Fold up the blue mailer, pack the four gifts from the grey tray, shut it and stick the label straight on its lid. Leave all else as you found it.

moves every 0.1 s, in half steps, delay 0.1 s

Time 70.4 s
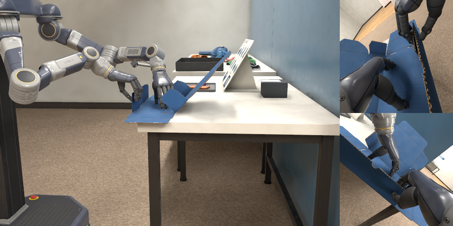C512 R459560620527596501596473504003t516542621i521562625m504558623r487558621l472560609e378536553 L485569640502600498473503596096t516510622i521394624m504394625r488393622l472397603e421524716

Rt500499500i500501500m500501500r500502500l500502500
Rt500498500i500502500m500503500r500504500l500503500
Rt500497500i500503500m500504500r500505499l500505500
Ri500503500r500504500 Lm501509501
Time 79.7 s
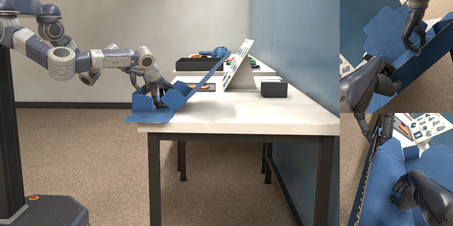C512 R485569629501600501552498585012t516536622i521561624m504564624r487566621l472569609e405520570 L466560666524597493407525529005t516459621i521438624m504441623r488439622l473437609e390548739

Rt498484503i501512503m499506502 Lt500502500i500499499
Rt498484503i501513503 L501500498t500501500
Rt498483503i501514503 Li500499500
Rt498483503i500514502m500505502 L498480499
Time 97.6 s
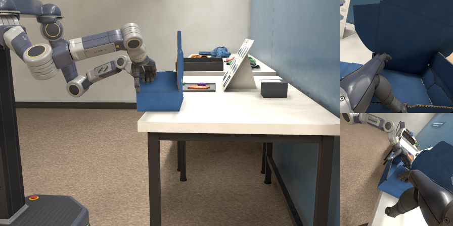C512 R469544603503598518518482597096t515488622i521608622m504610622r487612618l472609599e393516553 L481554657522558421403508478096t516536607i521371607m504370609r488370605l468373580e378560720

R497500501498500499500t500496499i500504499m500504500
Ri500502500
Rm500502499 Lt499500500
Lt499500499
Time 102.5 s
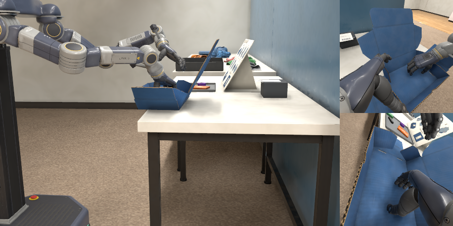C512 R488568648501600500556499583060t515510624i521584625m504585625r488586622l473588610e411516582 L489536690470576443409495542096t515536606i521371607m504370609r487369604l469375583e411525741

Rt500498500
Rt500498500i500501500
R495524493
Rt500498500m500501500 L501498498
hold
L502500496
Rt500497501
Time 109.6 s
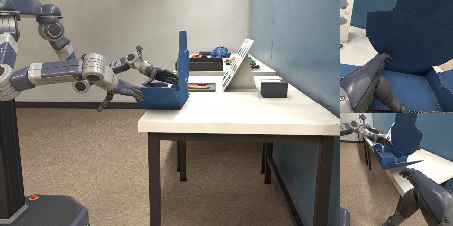C512 R450557579482585549577481561096t515471614i521622614m504623615r487623611l472617593e365532543 L487553675515558420401508486096t515537606i521371607m504370609r487369605l469375583e382556728

hold
Ll502502502
R500498500
Ll502502503
Lr497500499
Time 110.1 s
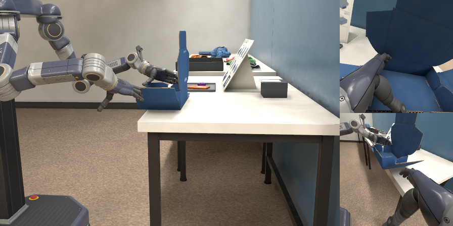C512 R450557579482585549577481561096t515471614i521622614m504623615r487623611l472617592e366531543 L487553675515558420401508486096t515537606i521371607m504370609r487369605l470376584e382556728

hold
Ll501500500
hold
R503498506 Lt498498502r497499499
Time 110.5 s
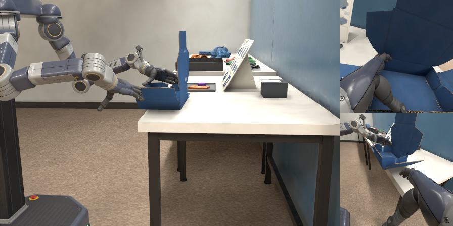C512 R450557579482585549577481561096t515471614i521622614m504623615r487623611l472617592e366531543 L487553675515558420401508486096t515537606i521371607m504370609r487370605l470376584e382556728

R515494532500498500500 L502504496499494497500l501500500
R529488558500494500500 L503500495497490492500
R529472565499490497500 L502500496499492493500
R523458559496488491500 Lr499499500l501500500
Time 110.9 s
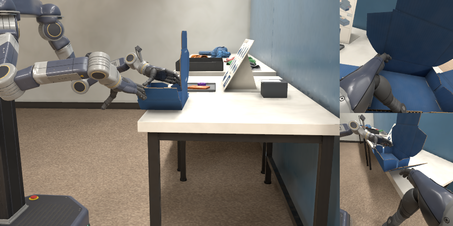C512 R454555587481585549575481563096t515471614i521622614m504623615r487623611l472617592e372530545 L488552674521556420402511482096t515536606i521371607m504370609r485369604l469375584e380558726

R518456557494484486500e538474502 Lt497499501r500499500
R521460556491478482500 Lr501499500l500500499
R523470555489476478500
R524478553488476476500 L501504498t498499500r501501501
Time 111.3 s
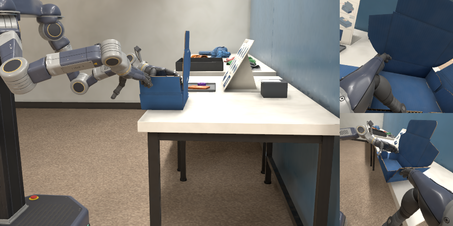C512 R459546599484590541563477574096t515471614i521622614m504623615r487623611l472617592e380525547 L488552674522556420402511481096t514536607i521371607m504370609r486368604l470376584e380558726

R524484549487476473500i500501499 Lr501501501
R523486546487476473500t500502501i500499500r500497502l500500501 Ll499497496
R523490543486476475500t500505502i500497501m500498500 Ll499498497
R522492541484478474500t500511505i500494503m500496501r500495504l500497503 Lt499499501
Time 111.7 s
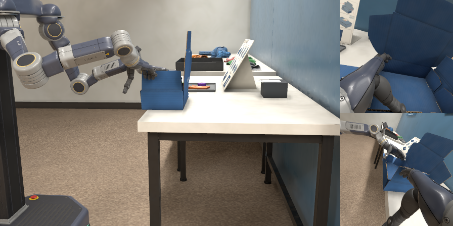C512 R465543609496595530544475586096t515472614i521620614m504623615r487622612l472617592e389522551 L488552674522556420402511481096t514536606i521371607m504370609r487369605l470376585e381558726

R520496540484480478500t501522508i500489505m500493502e532478517
R518496539487484486500t502536510i500482507m500489504
R509500525492490494500t502534507i500483505m500490503
R502502510t501524503i500489504m500493503
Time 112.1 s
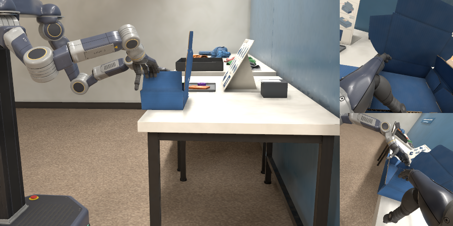C512 R470542617505598521528479594094t516500624i521605621m504613618r487618615l472614595e394518554 L488552674522556420402511481096t514536606i521371607m504370609r488369605l470377586e381558726

Rt499509500i500495502m500495503 L498504499500500500500t499499501
Rt498464491i500518495m500507500r500499500 Lt499499500
Rt498461492 Lr500500499
Lt500499500
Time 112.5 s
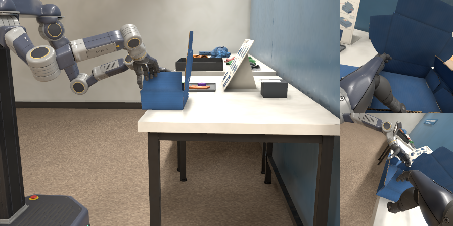C512 R470543617506598520527479594096t516498624i521606621m504612620r487618615l472614595e394518554 L488552674522556420402511481096t515536606i521371607m504370609r488369605l470377586e380558726

R499498502i501508497
Ri501506498m500501500r500501500
Ri501506497
Ri501506497 Lr499501501
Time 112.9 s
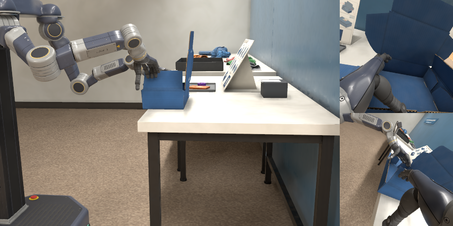C512 R470543617505598520527479594096t515477618i521615619m504617619r487617615l472614595e394518554 L488552674522556420402511481096t515536606i521371607m504370609r488369604l470377586e380558726

Lt500500501
R504490500500498500500 L500508500501498503500
R516480495500494500500 L500514500501496507500
R518478496500494500500 L498516499501496507500t499500500
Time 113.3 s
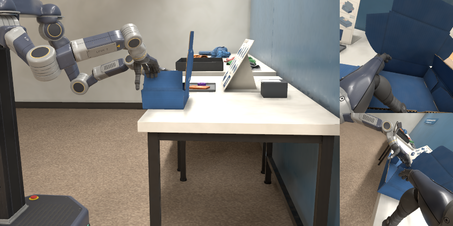C512 R471542617505598520526479594096t515477617i522618617m504617619r487618615l472614595e396516556 L488553674522557421403510480096t516536606i521371607m504370609r489369604l470377586e381558726

Lt498500500l500499498
R503502511498498499500i500501500 Lr496501501l500498498
R505508525496496500500i500500501m500499501r500499501l500499501 Lr495501502
R508514536495494502500t500505503i499494504m500495503r500494503l500495504 Lt497500500l499498497
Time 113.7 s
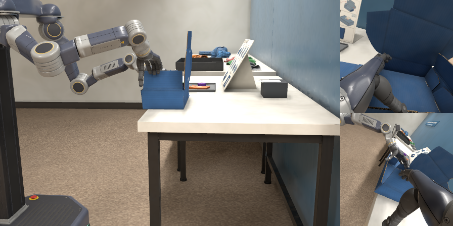C512 R473540618505598520523479595096t515477617i522619617m504617619r487618615l472614595e399514558 L488553674522558421403509479096t516537606i521371607m504370609r490369604l470377585e381558726

R507518538495494502500i499492505r500494503 Lr494501502l499498497
R506520532493496501500i499490505m500495503r500494503l500495503 Lt496499500
R505518525493496501500t500503501i500491505m500495503r500495503l500495504 Ll500499498
R505514521493498501500t500507503i500492504l500494504 Lr494502501l500498498
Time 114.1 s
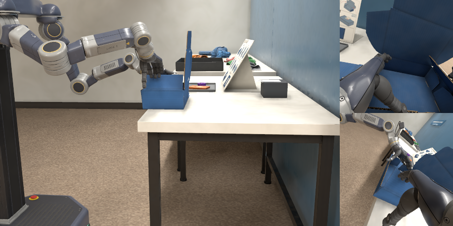C512 R475543625503599516520484597096t515482620i521610622m504612622r487611619l472608600e403514563 L488553674522558421403509479096t516537606i521371607m504370609r489369605l469376585e381558726

R505512521493498501500t500506503m500495503r500496502l500496503e513488514
R503510515m500495502r500496502l500497502 Ll500497496
R502504510497500501500t500503501m499500500r500496501
Rt500507502i500496501m499499500 Ll501500499
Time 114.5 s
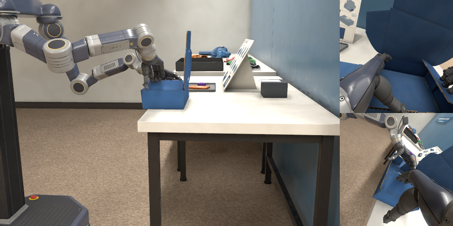C512 R476546628502599513518487597096t515488623i521604625m505606625r487606621l472603603e405512565 L488553674522558421403508479096t516537606i521371607m504370609r487370605l468373581e381558726

Rt500514503i500493502m499497500 L501510498499500502500t496499501l501501501
Rt501519504i500491503m500493501
Rt500496499i500503499m500498500 Lr497500500l501500500
Rt500490498m500499501 Lt496499500
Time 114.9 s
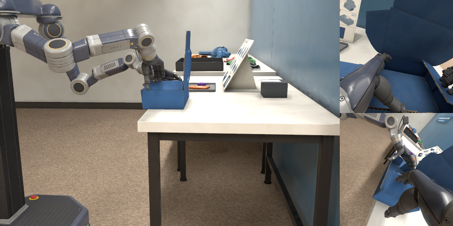C512 R476545629502599513518487597082t515503627i521596627m504603625r487604622l472603603e405512565 L488553674522558421403508479096t515536606i521371607m504370609r487370605l468373580e381558726

Rt500489497i500506498m500498500r500499500 Ll501501501
R500506504497500501500t501500500i500499500r500496500l500497502 L502508496498496499500
R502512513493498501500t500511502i500494501m500496500r500492500l501494503 L503504495499492497500l502501502
R504516518490498502500t500523504i500488503m500493501 L501502494499494497500r498499500l502502504
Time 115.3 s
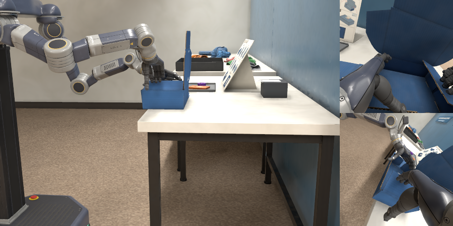C512 R476546629502599512518488598094t515493624i521601625m504602625r487602622l472601604e406512566 L488553674524558422403508476096t515537606i521371607m504370609r486370605l468373580e380558725

R503516520492500503500t501537501i500481503m500490501 L501504494r499499499
R502518517493500501500t501533498i500483502m500491501r500497500l500498501 L501506494499498497500l503504505
R502520514t502531494i499482500m500491500l500498501 L500506496
R501522512496500498500t501520491i500476495m500479498r500494500l500495502 Lt499499501r499498498
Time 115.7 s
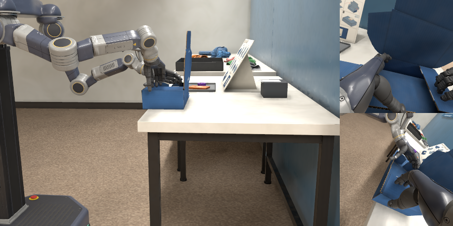C512 R477550633501600506518494598046t516527627i521584628m504591626r487595622l472597606e408512570 L489553674526557422404509475096t513536606i521371607m504370609r486371605l469374583e380558725

R501528516499500497500t499478497i500505496m500496499r500491500l500492503 Lr499497498
R499524515t499466498i501513497m500503500r500494500l500495502 Lt500499501l502502503
R499516511t500462498i501521498 Lr500498499
Rt500487499i501510499
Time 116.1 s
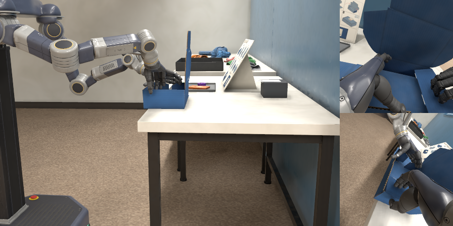C512 R477554635502600505518495598062t515508624i521585625m504585625r488588622l472590609e408513571 L489553674526557422404509475096t515536606i521371607m504370609r487369604l470376584e380558725

Rt500502501i500501501m499503500 Ll501501501
Rt500508502i500497501
hold
Lr498500500l501500500
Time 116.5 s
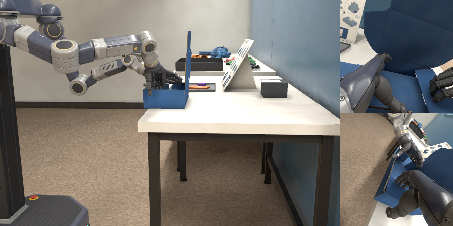C512 R477554635502600505518494598069t515504624i521588625m504589625r488588622l472590609e408514571 L489553674526557422404509474096t515536606i521371607m504370609r488368604l470376585e380558725

Rt500502500i500497500m500499500r500498500l500499500
R499510502499498497500t500505500i500496500l500497500 L499508497501500503500
R502524505t501515500i499491501m500495500r500495500l500495500 L499512497500500504500
R503534508497496496500t501527497i499485500m500492500 L501512498500500504500r499501500l501500500
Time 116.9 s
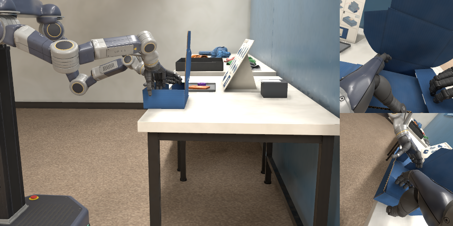C512 R477555636504600505517494598063t515508624i521585625m504588625r488586621l473587609e407515572 L489553674525557422404508475096t515536606i521371607m504370609r488368604l470375584e380558725

R503534508498496495500t502537492i499479498m501488499r500494500l500495500
R501532503498496495500t501521495i500488498m501493499l500496500 Lr497501501
R498528499498498495500t502515497i500488498m500491499r500492500l500492500e495508497 L500510496r497501501
R496522498500498496500t502508498i500491498r500491500l500491500
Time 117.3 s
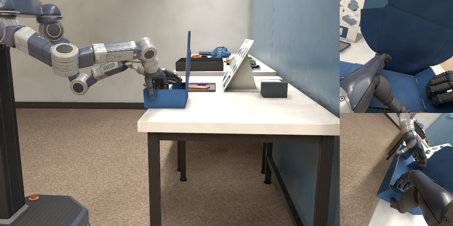C512 R478561636507600504514495599029t515530622i521571624m504577624r488580622l472581609e406517572 L489553674525558422403507475096t515536606i521371607m504370609r489368603l469375583e381558725

R497520496500498496500t501508499i500492499m500493500r500490500l500491500 Lr497502502
R497518494498498495500t502518494i500490498m500493499r500493500l500494500 Lr496502502
R497514492498498495500i500489498
R497512492498498495500t503521492i500486496m500495499 Lr496502502
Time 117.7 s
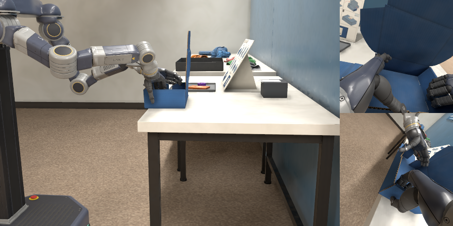C512 R478564635511599504513494599021t516533622i521568624m504570624r488570622l472571609e405519570 L489553674525558422403507475096t515536606i521371607m504370609r488368604l469375583e381558725

R497512489t503524491i500481495m500491498r500495499l500497500
R497510489497500496500t503524490i499480494r500494498l500496500 Lr496502502
R497508489497498496500t503524490i499478494m500490498r500494498l500495500
R498506487497498496500t503525489i499478493m501490497
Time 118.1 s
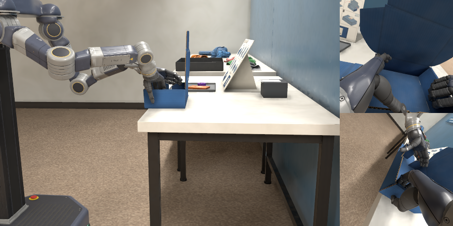C512 R478564634514599504512494599019t516535622i521568624m504569624r487569621l472568609e404520569 L489553674525558422404507475096t516536606i521371607m504370609r488369605l469375584e381558725

R498504487t504526488i500477493m501490497 Lr496502501
R499504488t504527487m501490496
Rt503528486i499476492
Lr496501500
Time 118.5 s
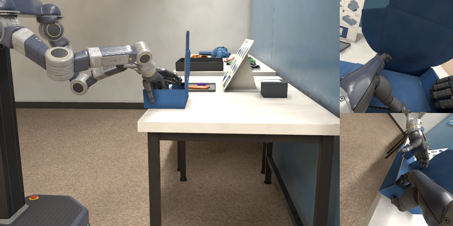C512 R478563633516599505511494599018t517535622i522568625m505568625r487567621l472565609e403520568 L489553674525558422404507474096t516536606i521371607m504370609r488370605l469375583e381558725

Rt503529485i499475491m500489496 Lt496499501
hold
Lr496500501
Lt495499500
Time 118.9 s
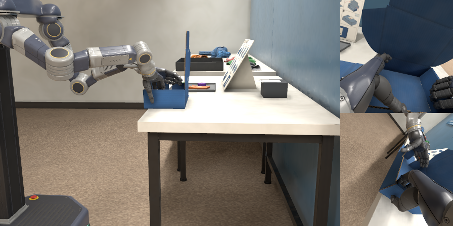C512 R478563633516599505511494599018t516536622i522568625m504568625r487567621l472565609e403520568 L489553673525558422404507474096t516536607i521371607m504370609r488370604l469375583e381558725

hold
hold
R498504495498500499500 Lt495499500
Rt503530485i498475491m500488495r501497500l500497500 Lr496501500l501500500
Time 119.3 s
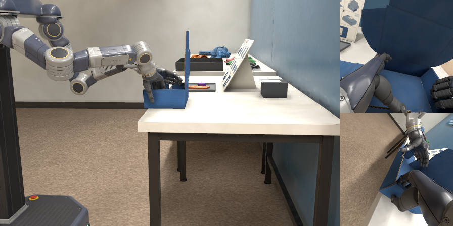C512 R478564633516599504511494599013t517537621i522564624m504565624r487565620l472565609e403520568 L489553673525558422404507474096t516536606i521371607m504370609r488369605l469375583e381558725

hold
Rt503530486m500489496r501497500l500497500
Ri500480492m500492498r500497500l500497500
Lr496500501
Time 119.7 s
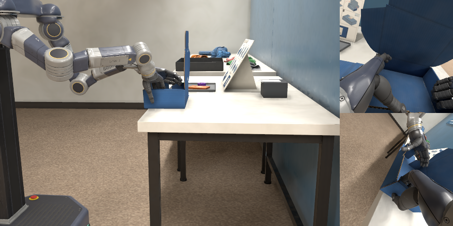C512 R478564632516599504511494599004t516541620i520559624m504561622r488563620l472563609e403520568 L489553673525558422404507474096t515537606i521371607m504370609r487370604l469375583e381558725

R499500502t503527486i498478491m501490497r500497499l501497499 Ll501501501
R497498501t503529485r500497499l501497499
R498496499
R498498499t502531484i490479490 Ll501501501
